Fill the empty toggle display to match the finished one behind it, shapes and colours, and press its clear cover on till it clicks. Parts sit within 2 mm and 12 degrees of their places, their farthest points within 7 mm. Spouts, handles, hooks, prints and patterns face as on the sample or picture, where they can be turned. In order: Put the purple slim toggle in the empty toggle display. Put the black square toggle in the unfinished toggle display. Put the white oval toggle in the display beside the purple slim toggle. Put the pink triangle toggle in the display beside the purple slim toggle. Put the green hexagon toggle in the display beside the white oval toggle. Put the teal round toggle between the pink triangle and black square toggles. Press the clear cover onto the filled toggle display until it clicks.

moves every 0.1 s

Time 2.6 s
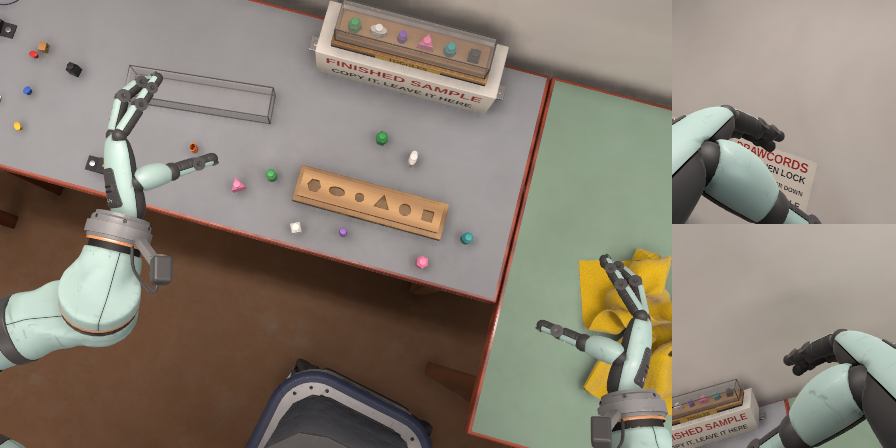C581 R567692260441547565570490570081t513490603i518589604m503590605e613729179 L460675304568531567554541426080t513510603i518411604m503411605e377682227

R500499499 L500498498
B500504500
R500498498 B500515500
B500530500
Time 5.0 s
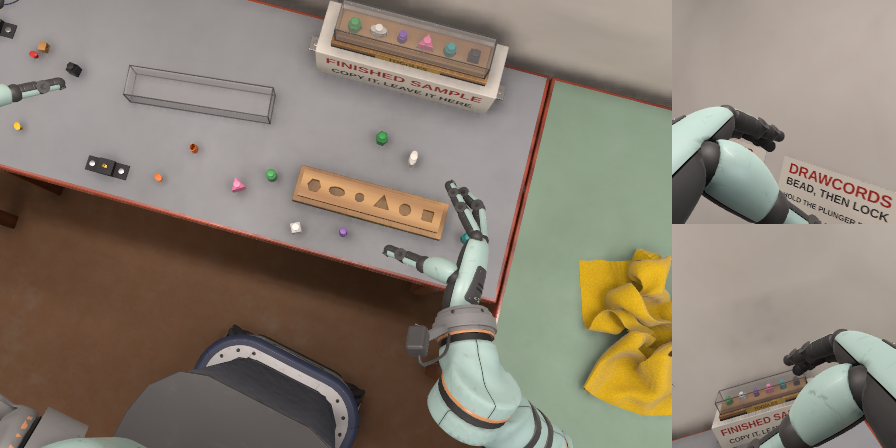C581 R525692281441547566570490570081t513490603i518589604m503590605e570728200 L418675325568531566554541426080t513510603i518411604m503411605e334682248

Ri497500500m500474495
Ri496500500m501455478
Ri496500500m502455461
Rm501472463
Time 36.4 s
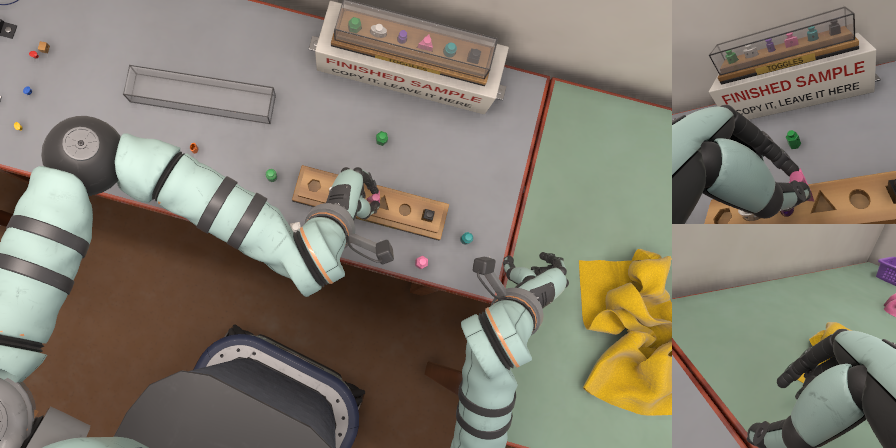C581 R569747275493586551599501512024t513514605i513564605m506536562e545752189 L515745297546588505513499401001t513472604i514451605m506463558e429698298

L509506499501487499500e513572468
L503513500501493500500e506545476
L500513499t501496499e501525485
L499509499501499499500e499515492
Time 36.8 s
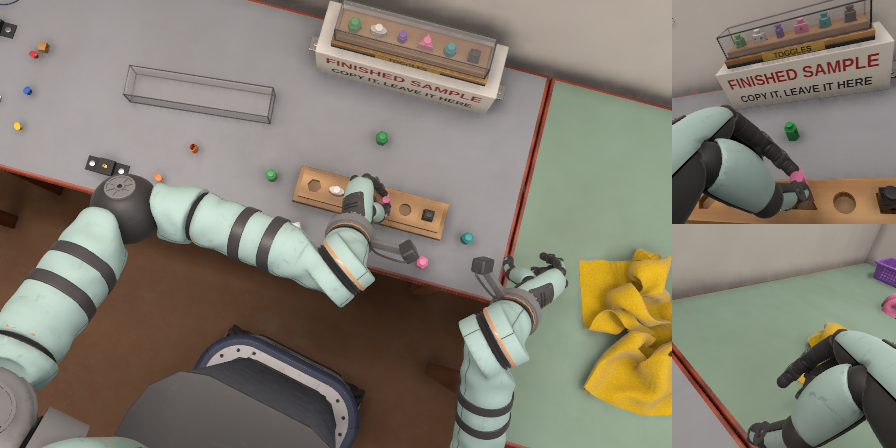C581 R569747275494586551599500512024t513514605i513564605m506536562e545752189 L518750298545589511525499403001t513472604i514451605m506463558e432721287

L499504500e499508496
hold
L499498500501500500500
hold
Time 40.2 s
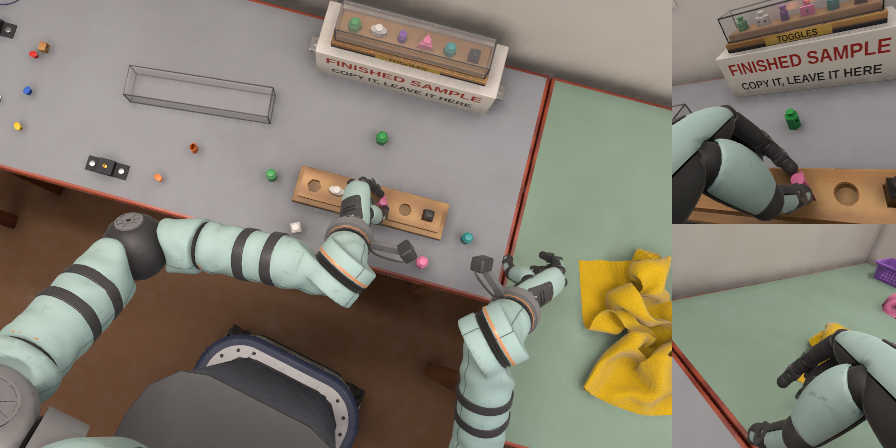C581 R569747276494586551599500512024t513514605i513564605m506536562e545752189 L517755298546588513530499404006t513475604i514449605m506463558e432734277

L499487500500499499500t500511500i500488500m500500502
L499484505500497499500t500510500i499488500
L500484511501494499500m500500503
L500489524502489498500
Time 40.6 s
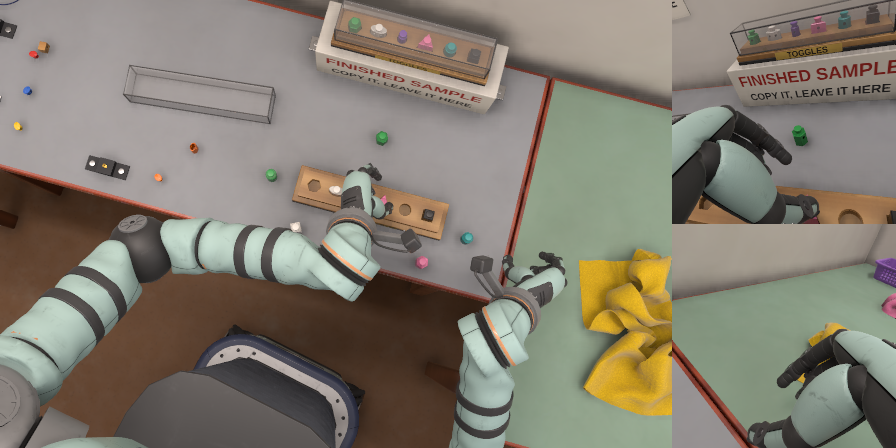C581 R569747276494586551599500512024t513514605i513564605m506536562e545752189 L517749302546587517536499407022t513484605i513436605m506463560e434734276

L501496536502485496500m499500502e509488506
L501499541503483496500e511485508
L501499542503483497500m500500501e513484507
L501502532503486497500m500500501e512487504
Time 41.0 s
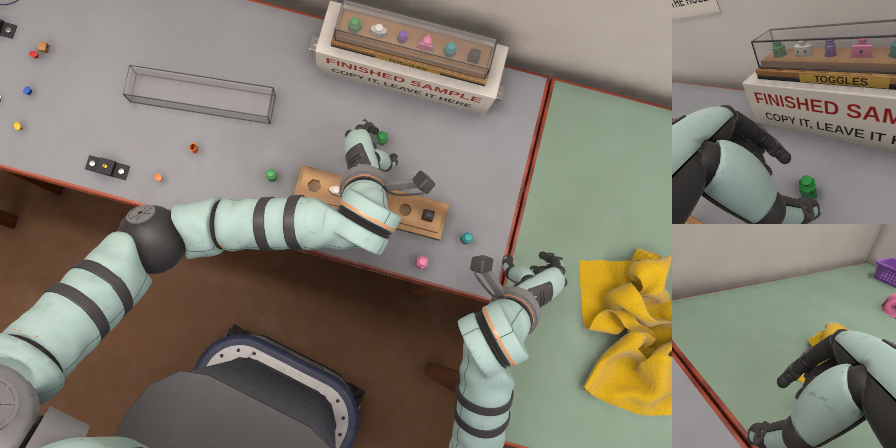C581 R569747276494586551599500512024t513514605i513564605m506536562e545752189 L518750320544584531558500418023t513485604i513436605m505463562e439728279

L500506520503490498500
L499511510502494499500
L498515502500498499500
L498512500
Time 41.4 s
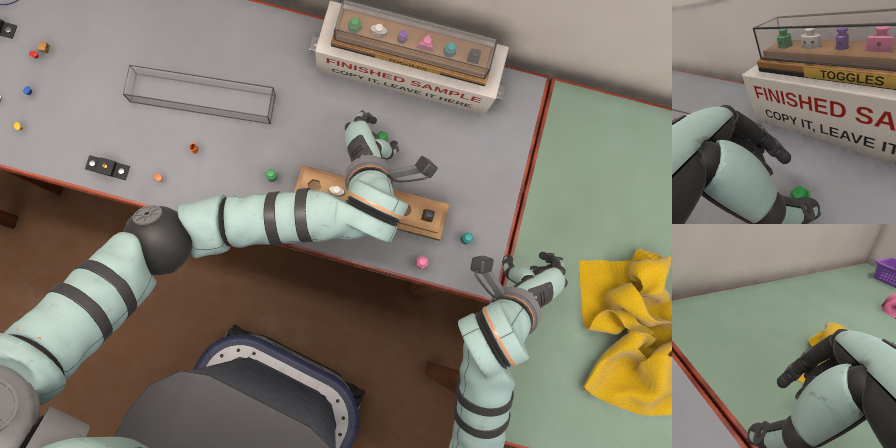C581 R569747276494586551599500512024t513514605i513564605m506536562e545752189 L518756324543583535564500423023t513485604i513436605m505464562e441727279

L499506499
L499502499
hold
hold
hold
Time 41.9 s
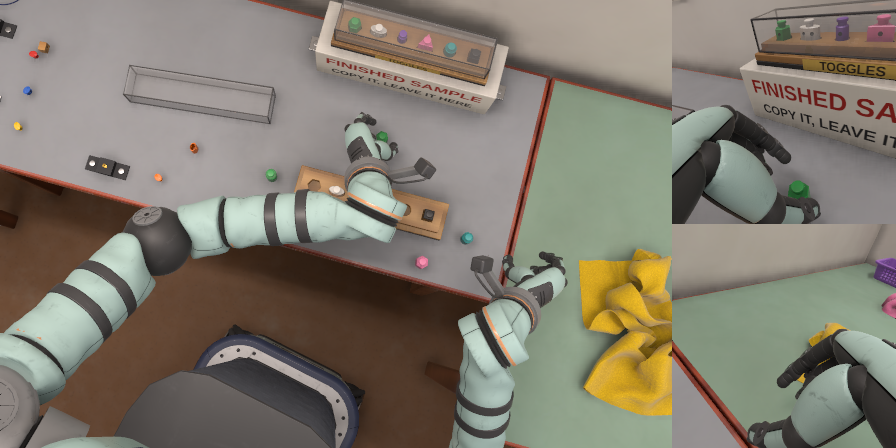C581 R569747276494586551599500512024t513514605i513564605m506536562e545752189 L518757324543583535563500423023t513485604i513436605m505464562e441728278

L499503500t500494500i500506500
L499509500t500489500i500511500
L499510499t500488500i501512500
L499508499t500494500i501507500
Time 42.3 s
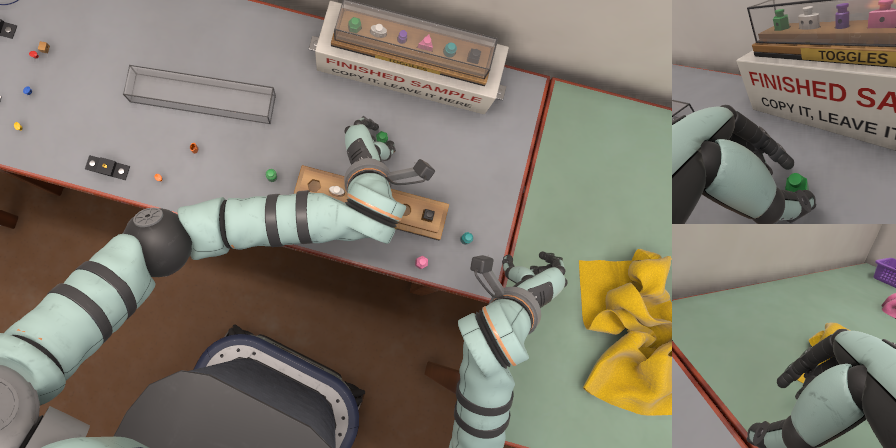C581 R569747276494586551599500512024t513514605i513564605m506536562e545752189 L518760324543583535563500423010t513477605i513444606m505464562e441728278

L499505499t500496499i500505499m500500499
Lt501492498i501509498m500500497
hold
Lt500493498m500500497
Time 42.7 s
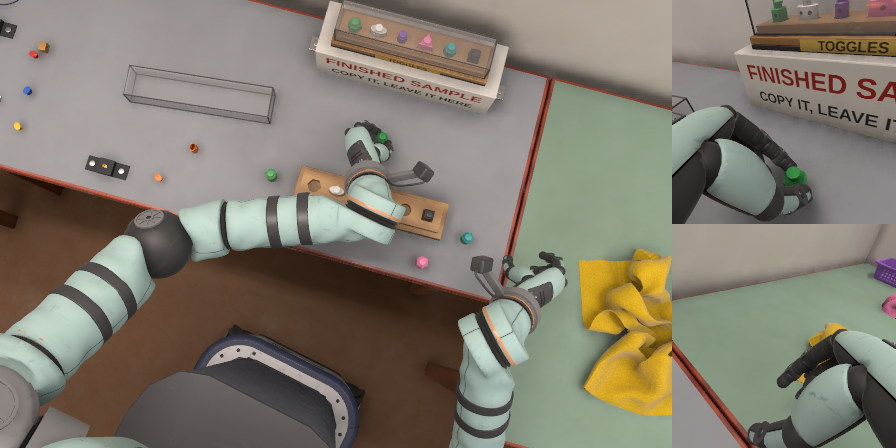C581 R569747276494586551599500512024t513514605i513564605m506536562e545752189 L518762324543583535563500423005t513474604i513448605m505463560e441729278

Lt500492498m500500497
hold
L499493499i501508497m500500497
L498485499
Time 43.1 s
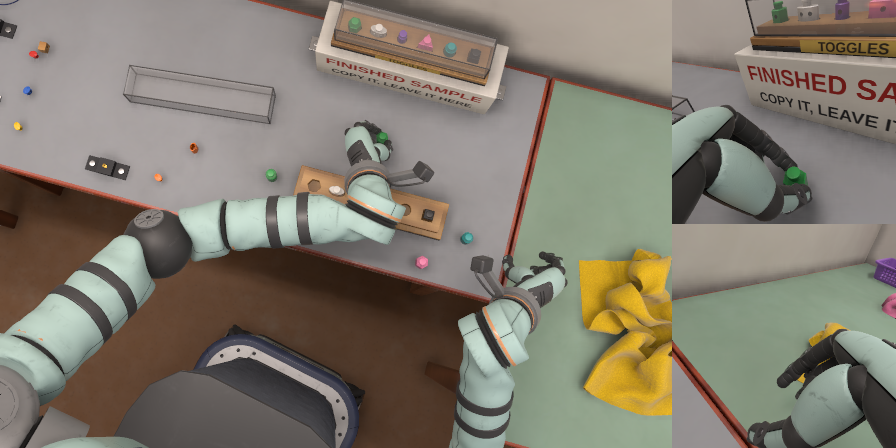C581 R569747276494586551599500512024t513514605i513564605m506536562e545752189 L518761324543583535563500423005t513474604i513449605m505463557e441728278

L498476499e500494506
L497472499500502500500i501507498m500500498e498493507
L494480497500507500500
L489491494501512500500e479506506
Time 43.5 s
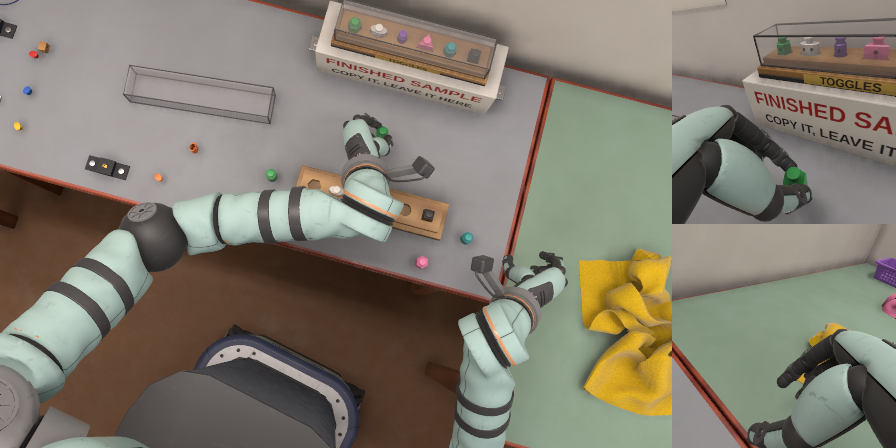C581 R569747276494586551599500512024t513514605i513564605m506536562e545752189 L517752324544583534561500421005t513474604i513449605m505463555e438727280

L484497491500515500500m500499498e471513504
L481498489500517500500e467515503
L480499488500517500500e465513503
L480499488500517500500e464507505
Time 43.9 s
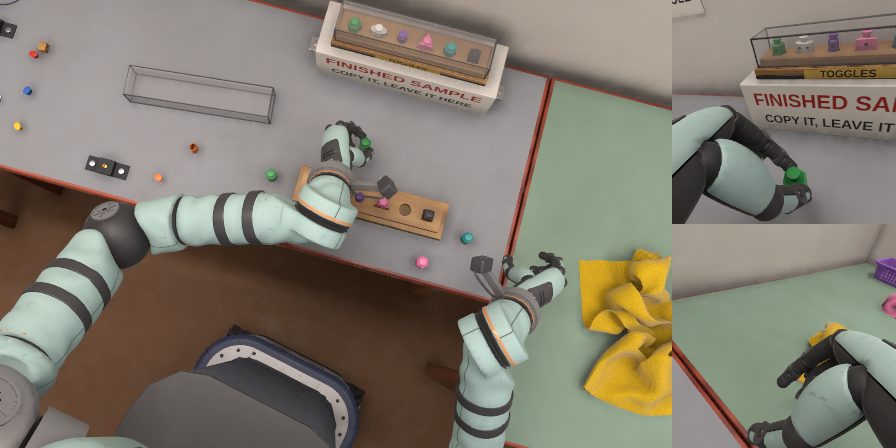C581 R569747276494586551599500512024t513514605i513564605m506536562e545752189 L510752319551583522538500408005t513474604i513448605m505462553e424733281

L481499488500518500500e463500509
L481499488500518500500e463496510
L480499488499517500500e463493509
L480499488499517500500e464490508
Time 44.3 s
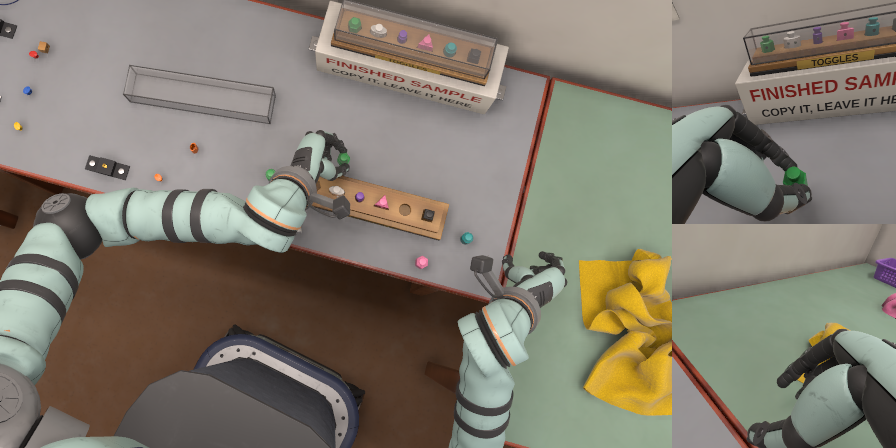C581 R569747276494586551599500512024t513514605i513564605m506536562e545752189 L502752313555583507512500401005t513474604i513448605m505462553e407733284

L481498488500518500500
R500499499 L481500488500518500500
L483501489499517500500
L486503491499515500500
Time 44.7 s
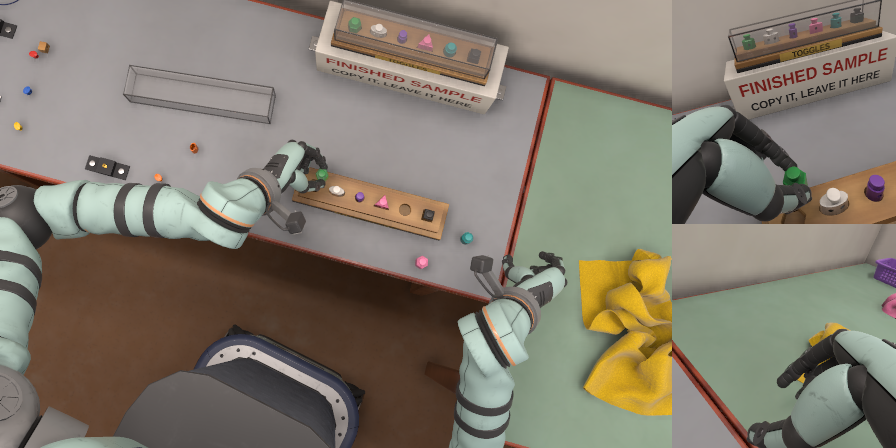C581 R569747276494586551599500512024t513514605i513564605m506536562e545752189 L494752307555583492486500401005t513474604i513448605m505462553e392728286

L491503494500511500500
L495501497500507500500
L498500498
hold
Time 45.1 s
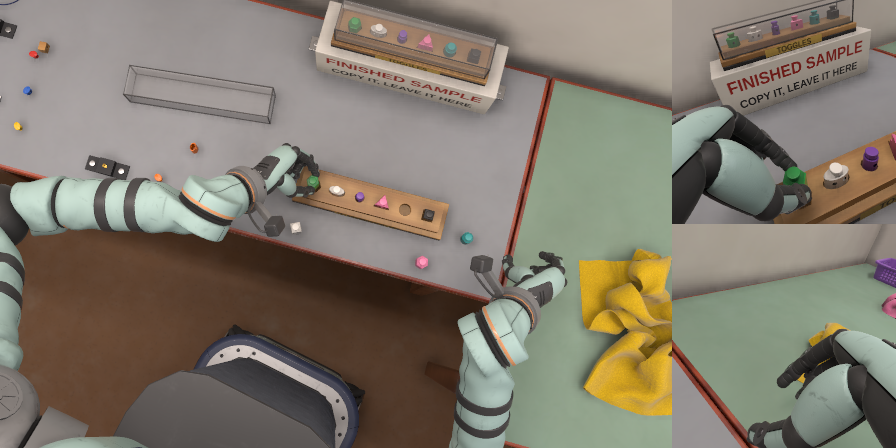C581 R569747276494586551599500512024t513514605i513564605m506536562e545752189 L491753305554583486474500403005t513474604i513448605m505462553e387725286

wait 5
L500499499
hold
hold
hold
L500500499500498499500
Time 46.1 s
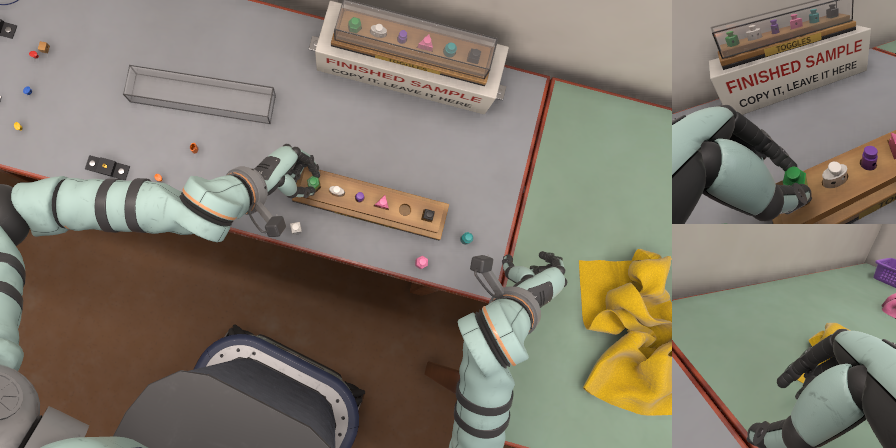C581 R569747276494586551599500512024t513514605i513564605m506536562e545752189 L491754305554583486474500403005t513474604i513448605m505462553e387726286

L500503499499497499500
L500503499499498500500
L500502499500499500500
L500502499
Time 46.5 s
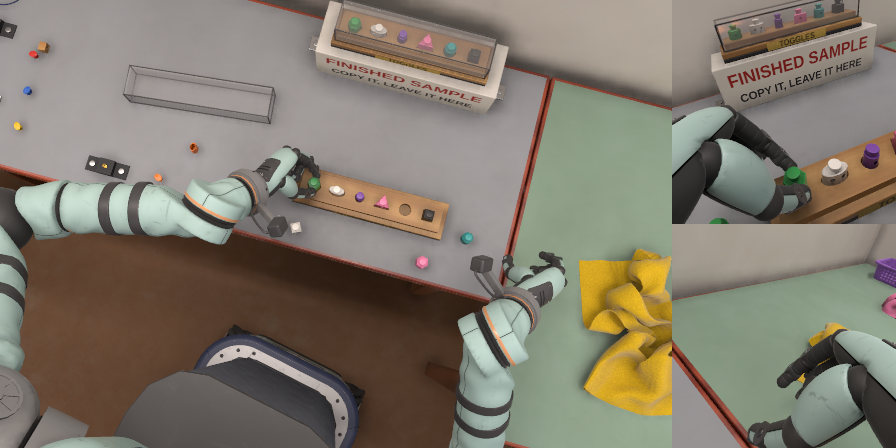C581 R569747276494586551599500512024t513514605i513564605m506536562e545752189 L492755305555583487477499403005t513474604i513448605m505462553e388727285

L500502499
L500502499
L499502499
L499501499
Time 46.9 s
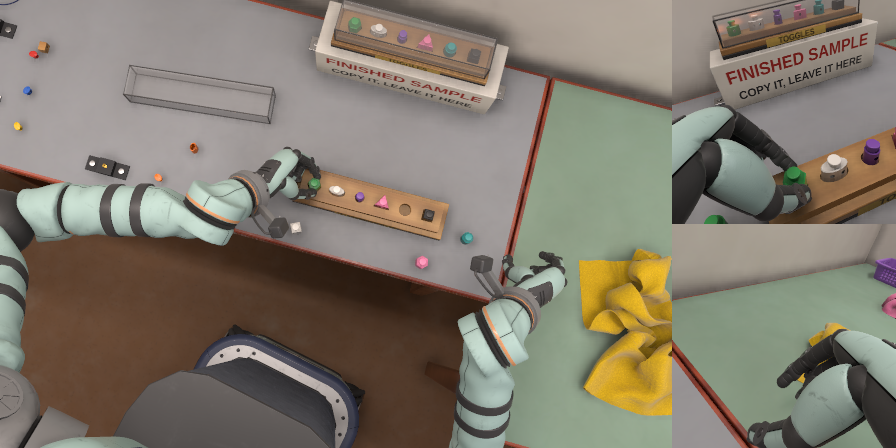C581 R569747276494586551599500512024t513514605i513564605m506536562e545752189 L492757305555583487477499403005t513474604i513448605m505462553e388728284

L500501499
L500500499
hold
hold
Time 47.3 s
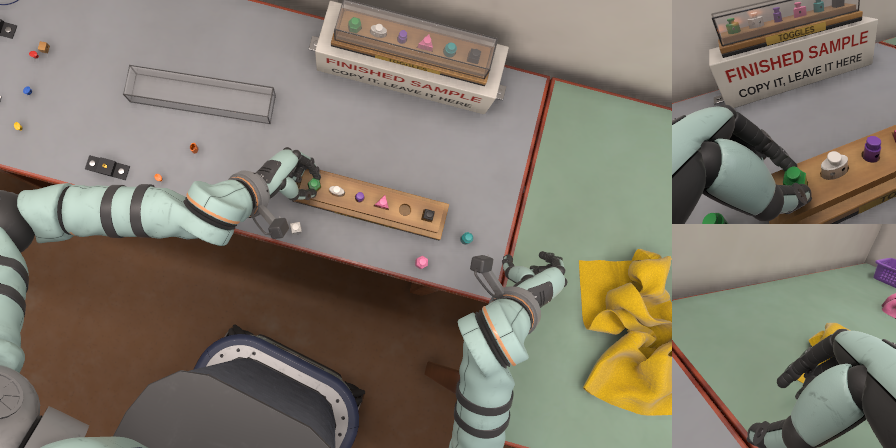C581 R569747276494586551599500512024t513514605i513564605m506536562e545752189 L492758305555583487477499403005t513474604i513448605m505462553e388728284

R496500501 Lt501496499i500504499
R491503503 L500499499t499500500i500501500
R481509509 Lt500501500i500499500
R471514514 Lt500502500i500498500
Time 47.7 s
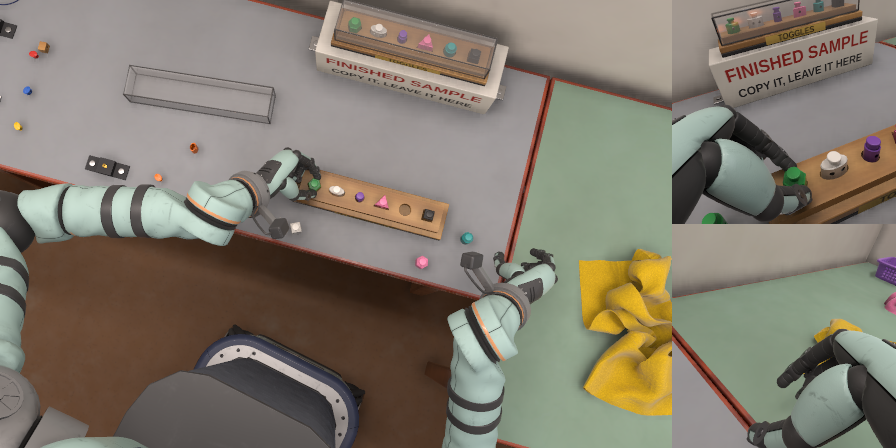C581 R565749278494586551599500512024t513514605i513564605m506536562e543753190 L492758305555583487477500403007t512475604i513447606m505462553e388729284

R467516516 L499498500t500502500i500498500
R469516515e489502508 L499496500t500503500i500497500
R478511510 L500491499t500508500i500492500m500501503e501494505
R489505505 L499487499t500513500i500487500m500502504
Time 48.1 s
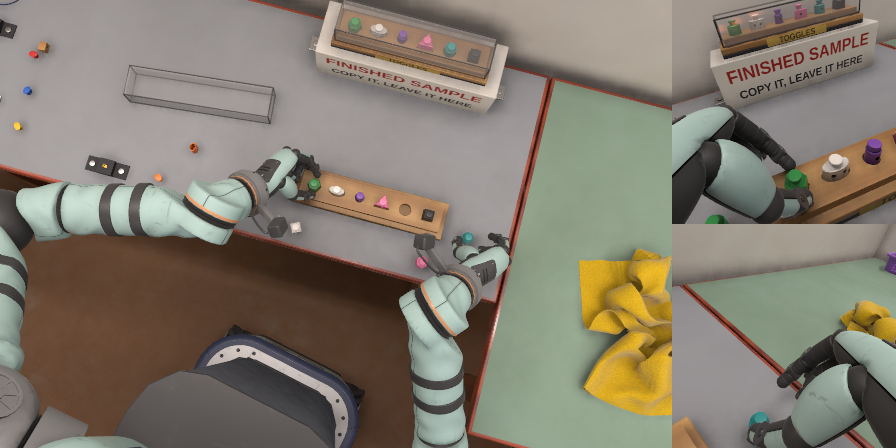C581 R552756284494586551599500512024t513514605i513564605m506536562e537755193 L492756305555582487477499403012t512478604i513444606m505463553e388727285

R496501501 L495484503t501517500i500483500m500502506
L490484508500499501500t501519500i500481500m500500506
L479489516t500514500m500499505
L469495525501499501500t500508500
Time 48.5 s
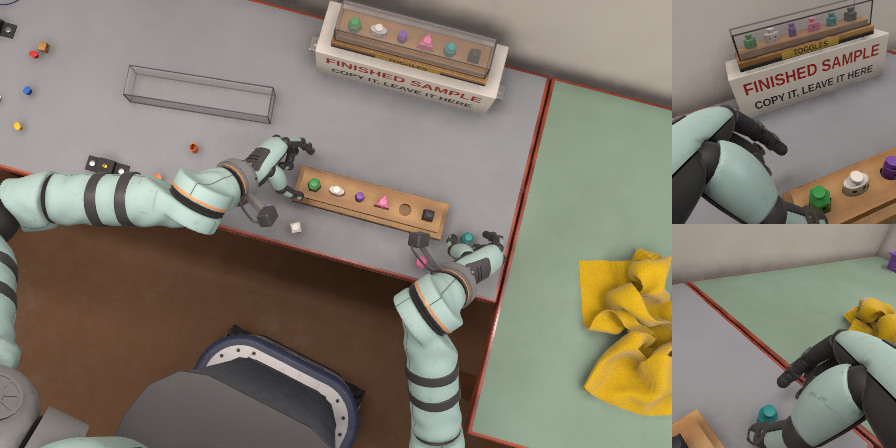C581 R551757284494586551599500512024t513514605i513564605m506536562e536755193 L486751309554583487478499402041t513498605i513423606m505464560e383722286

L463498530501498501500m500500502
L462499531500498501500m500500501
L461499532501498501500e472475497
L461498533501498501500e474474496
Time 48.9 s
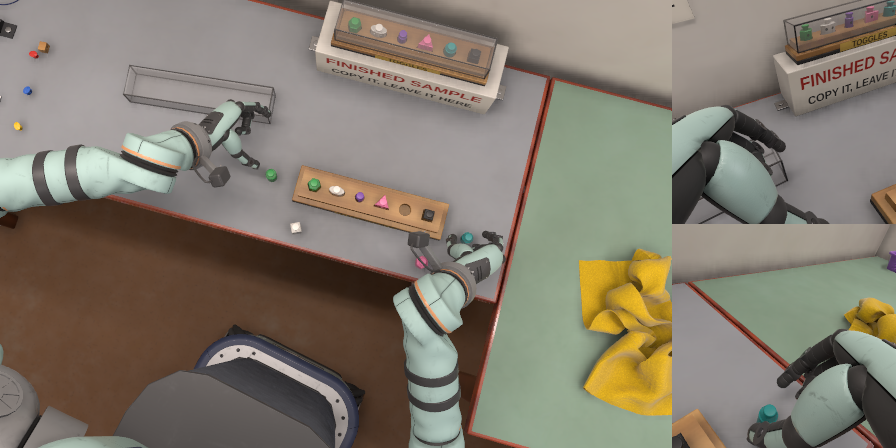C581 R551757284494586551599500512024t513514605i513564605m506536562e536755193 L469751323553584490481500402046t513501605i513421606m505464562e369713284

L461498533500498501500
L462499532501499502500
L464502529501499502500
L469504525500498501500
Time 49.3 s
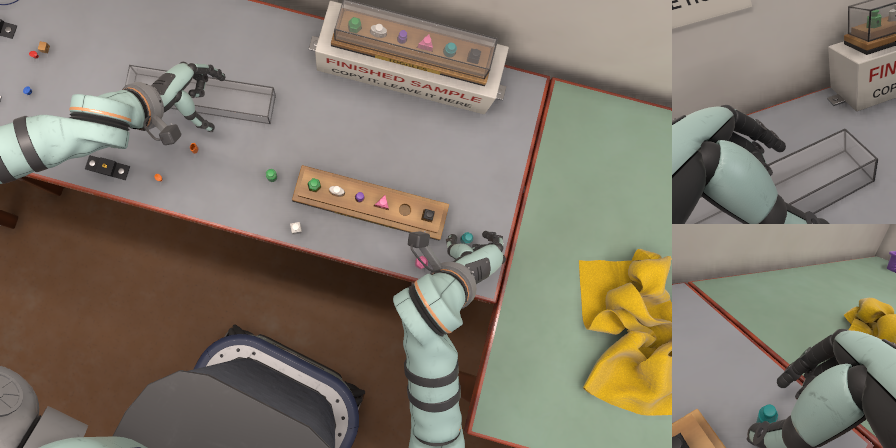C581 R551757284494586551599500512024t513514605i513564605m506536562e536754193 L452752337552585491483500401046t513501605i513421606m505463562e361704282

L480503516
L490501507501499501500
L497500502
hold
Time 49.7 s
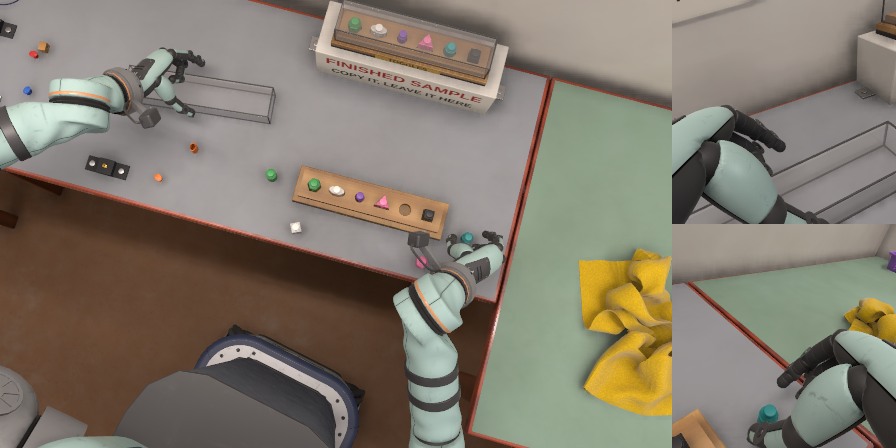C581 R551757285494586551599500512024t513514605i513564605m506536562e536754193 L446753342551585492484500401046t513501605i513421606m505463562e359702281

hold
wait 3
R501499499 L501498498
hold
hold
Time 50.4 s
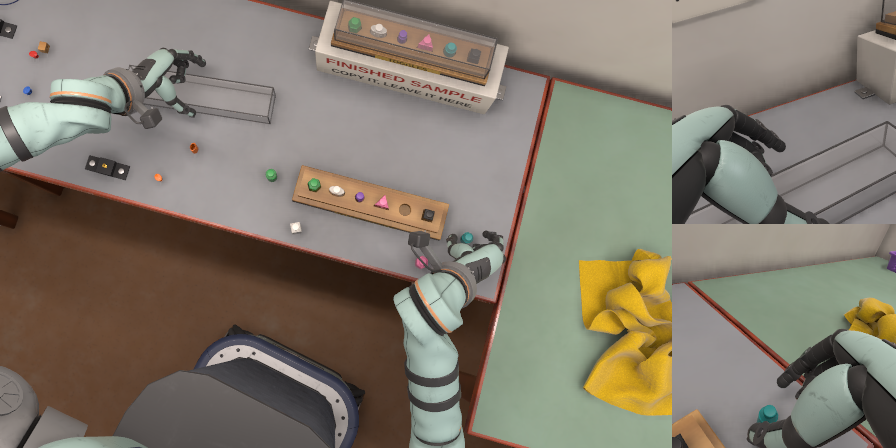C581 R551757285494586551599500512024t513514605i513564605m506536562e537754193 L446753342551585492484500401046t513501605i513421606m505463562e359702281

hold
R500504498t500506500i500494500
R500510498t500512500i500489500
R501511498t500513500i500488500
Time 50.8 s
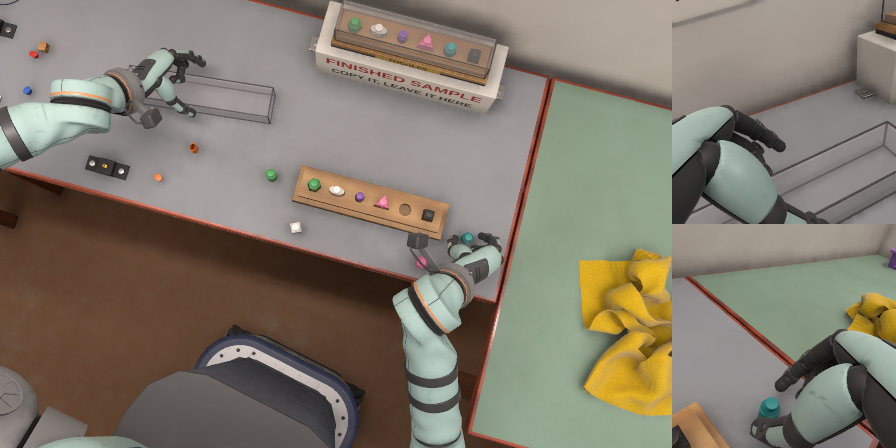C581 R551760284494586551599500512014t513521605i513557606m506536562e537755192 L446753342551585492484500401046t513501605i513421606m505463562e359702281

R501508499t500505500i500495500
R501505499t500505498i501494498m500500499
Rt500508498i501492498m500500497
hold
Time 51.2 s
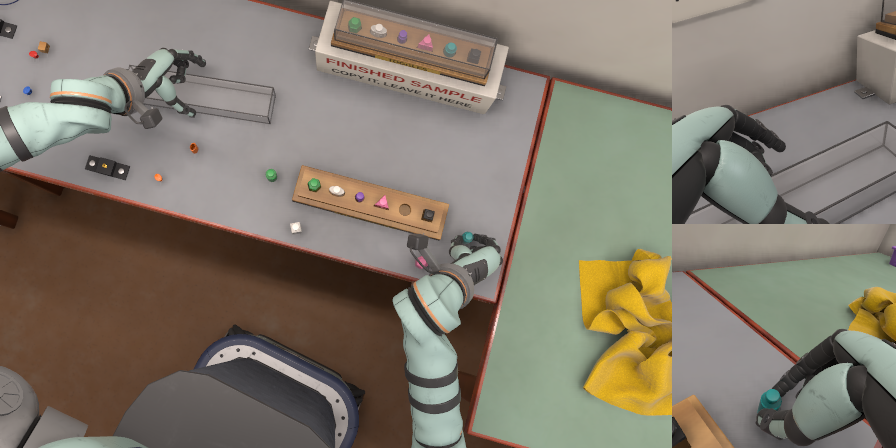C581 R551762284494586551599500512005t513526604i513552605m506537560e537755191 L446753342551585492484500401046t513501605i513421606m505463562e359702281

Rt501506499i501495499m500500497
R500499499m500500497
R500498499
R500492499m500500497
R500483499i500494498
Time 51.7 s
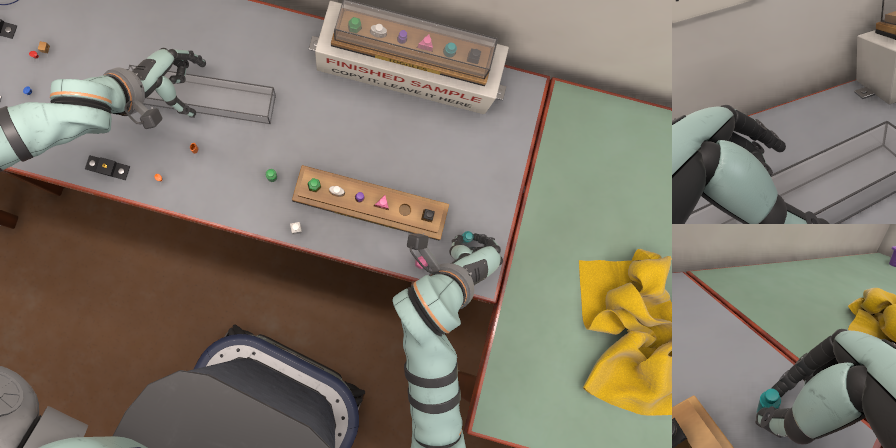C581 R551761284494586551599500512005t513527604i513552605m506537557e537755191 L446753342551586492484500401046t513501605i513421606m505463562e359702281

R500471499e503495513
R500463499m500501499e508492517
R498472500500495500500t500506498
R496485502500490500500
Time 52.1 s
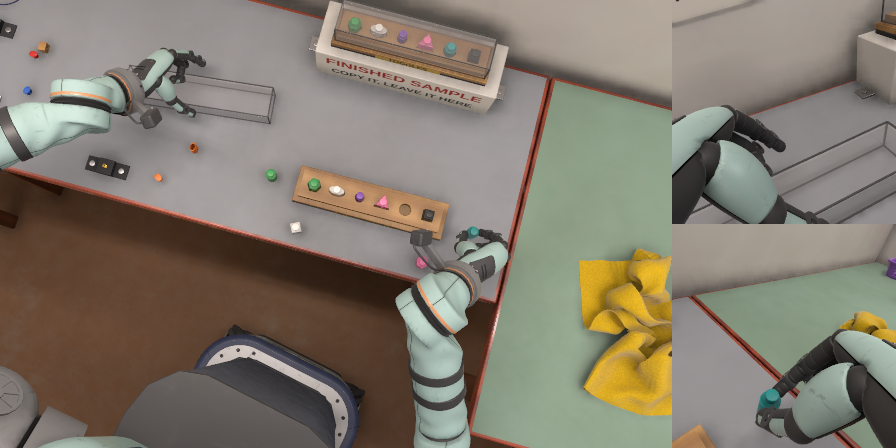C581 R550749285492586550599500515005t513526604i513551605m506537555e539753196 L446753342551585492484500401046t513501605i513421606m505463562e359702281

R493493503500486500500
R491497504501483500500
R489499505501482501500e521493494
R489499505500482501500
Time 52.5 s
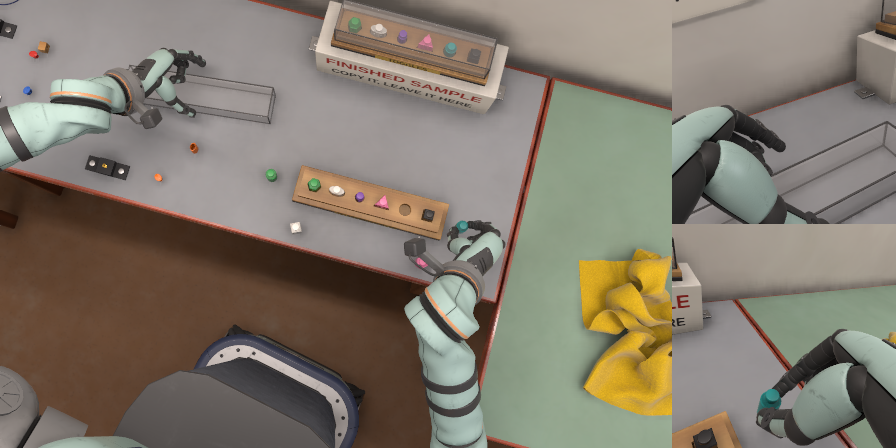C581 R546748287481586548593500538005t513526604i513551605m506538555e545751195 L446753342551585492484500401046t513501605i513421606m505463562e359702281

R488499506500481500500
R488499506500481500500
R488498506500481501500
R489498506500482501500
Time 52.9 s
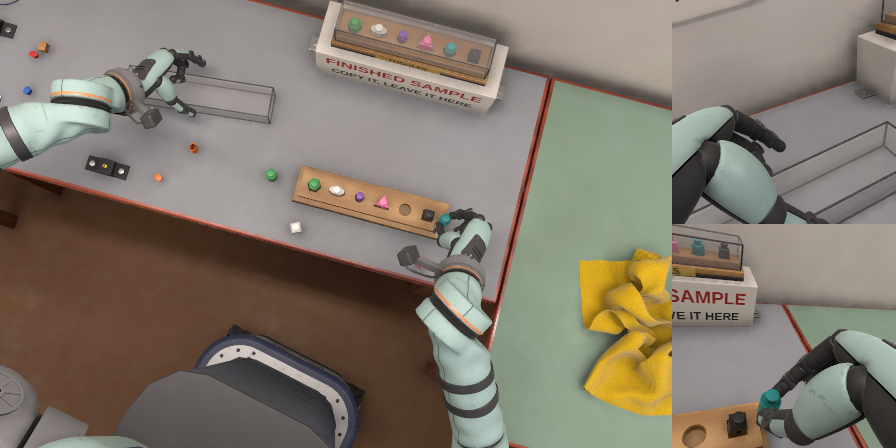C581 R540748290468586540578500562005t513526604i513551605m506538555e552747194 L446753342551585492484500401046t513501605i513421606m505463562e359702281

R489498506501482500500
R488498506501481500500
R488498506500481501500
R488499506500482501500
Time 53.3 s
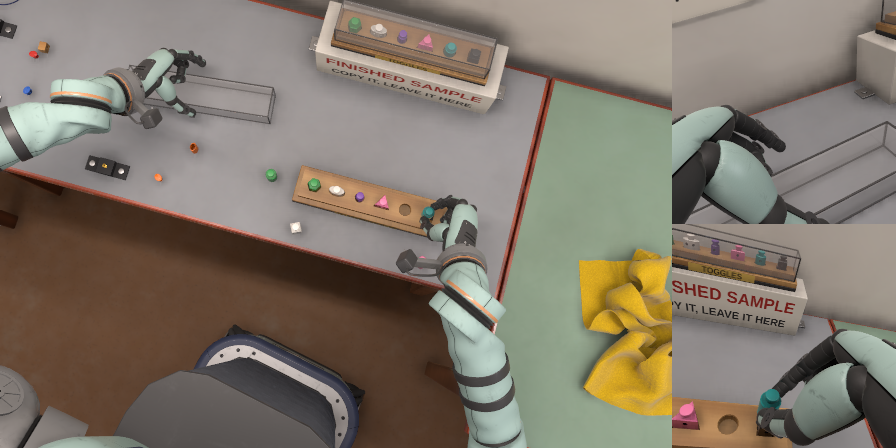C581 R534748292458586529558500582005t513526604i513551605m506538555e557743195 L446753342551586492484500401046t513501605i513421606m505463562e359702281

R488498506500482500500
R488499506500482500500
R490500505501483501500
R493503504501486501500
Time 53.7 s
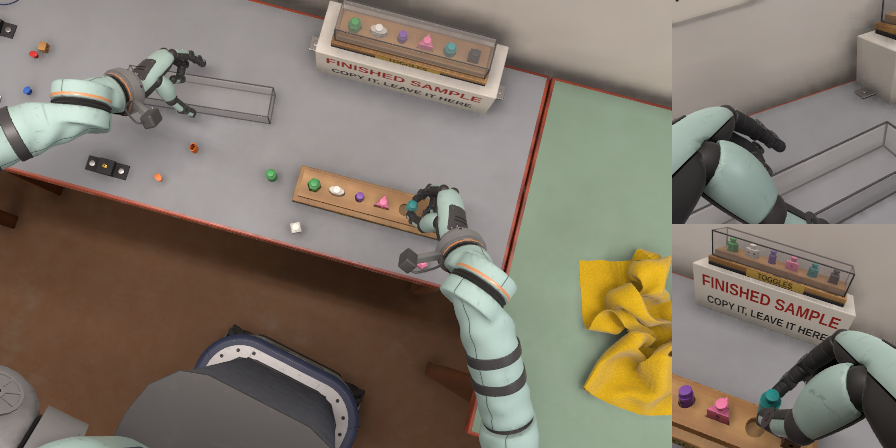C581 R529748295451586517534500594005t513526604i513551605m506538555e560740199 L446753342551586492484500401046t513501605i513421606m505463562e359702281

R496508502500491500500
R499512500
R500510498500499500500
R500506498
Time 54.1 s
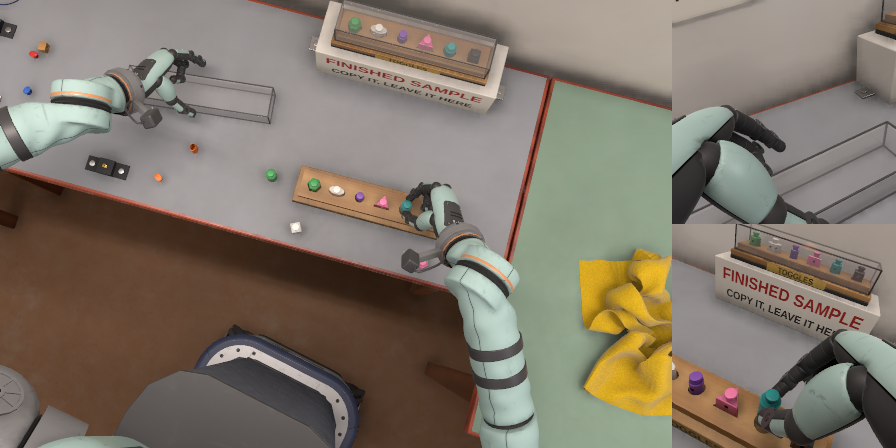C581 R528753295450586513525500597005t513526604i513551605m506538555e559740199 L446753342551586492484500401046t513501605i513421606m505463562e359702281

R500502499
hold
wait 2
Lt500501500i500499500m500500504
Lt500504500i502495500m499497519
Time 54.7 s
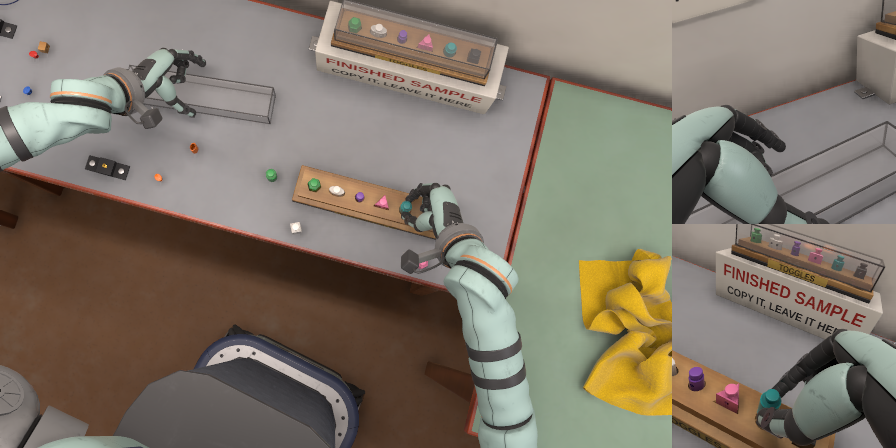C581 R528754296450586513525500597005t513526604i513551605m506538555e559741198 L446753342551585492484500401046t513501605i513420606m505464563e359702281

Lt500507499i504492499m498479536
Lt500508499i504492499m498459538
Lt500506499i503495499m499450525
Lt500504499m500467508
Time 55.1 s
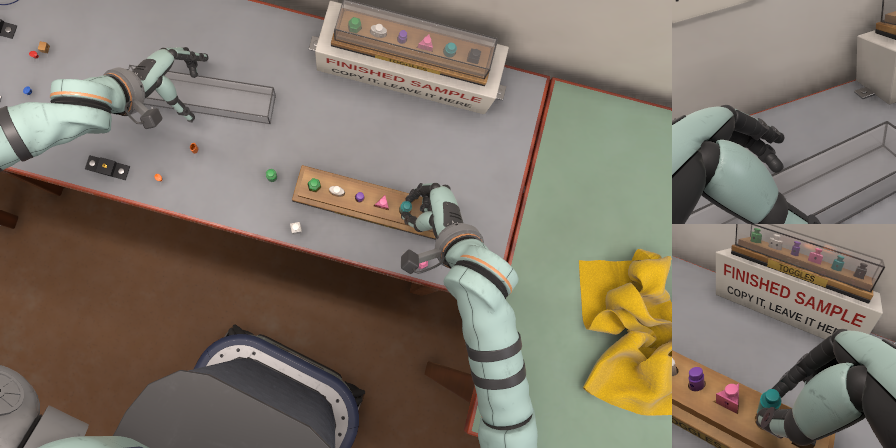C581 R528754296450586513525500597005t513526604i513551605m506538555e559741198 L446753342551586492484500401075t513509604i517412604m503430605e359702281

Lm500481501
hold
hold
hold
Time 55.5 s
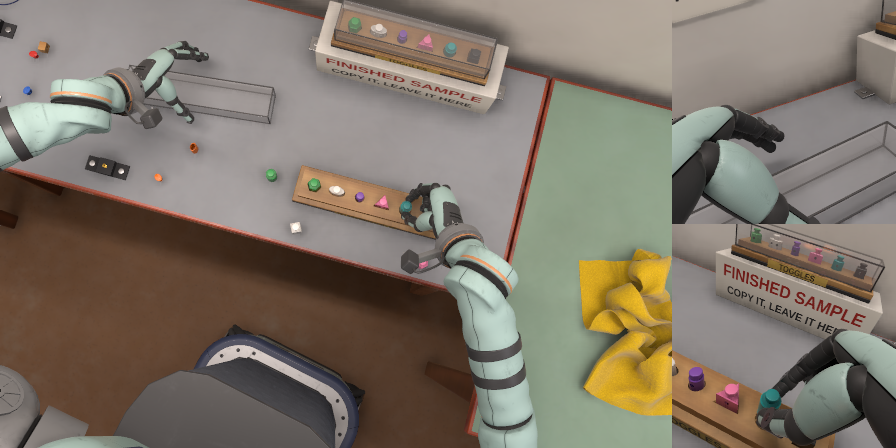C581 R528754296450586513525500597005t513526604i513551605m506538555e559741198 L446753342551586492484500401080t513510603i518411604m503411606e359702281

R501501499 L500504498t500491501i500507501m500504499
R501503499 L500510498m500510499
R501503499 L501512499t500491501i500507501
R501503498 L501510499t500496500i500504500m500505500
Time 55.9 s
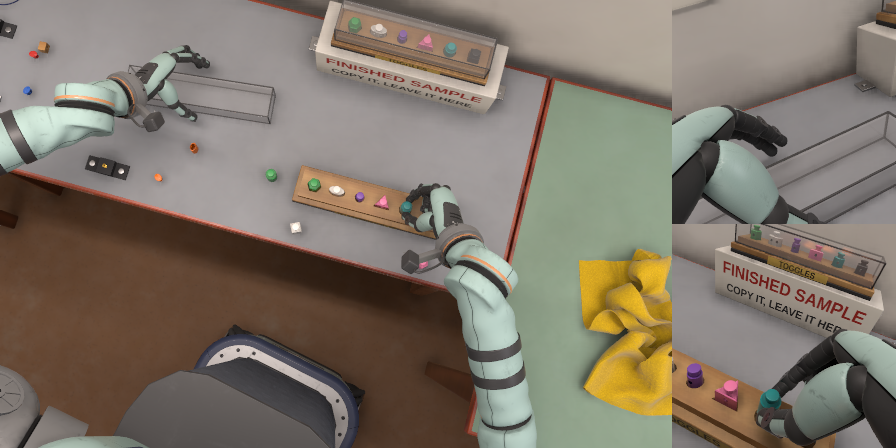C581 R528755296450586513525500597005t513526604i513551605m506538555e559741198 L446757342551585492484500401071t513502604i517418605m503419605e360705281

R500503498 L500506498t500495500m500500501
R500503499 Lt499500500m500501500
R500502499 L500499499t500501500m500501500
R500502499
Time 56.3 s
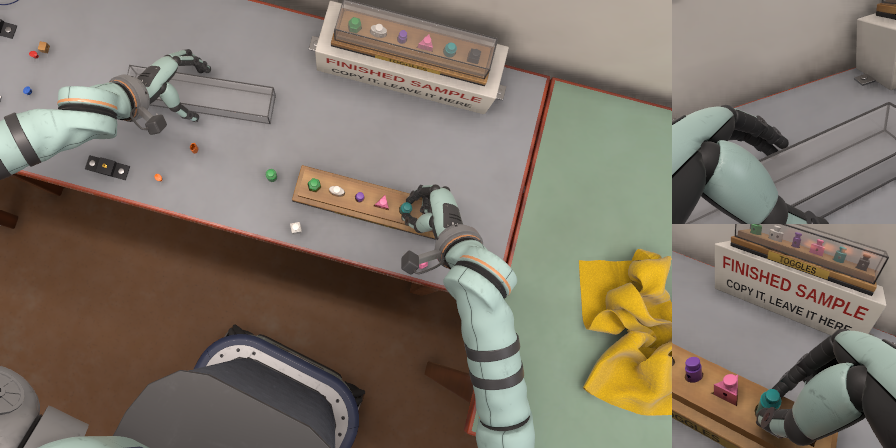C581 R528757296450586513525500597005t513526604i513551605m506538555e558742197 L446759341551586492484500401066t513499604i517421605m503420605e360706280

R500501499
R500500499
hold
R500499498
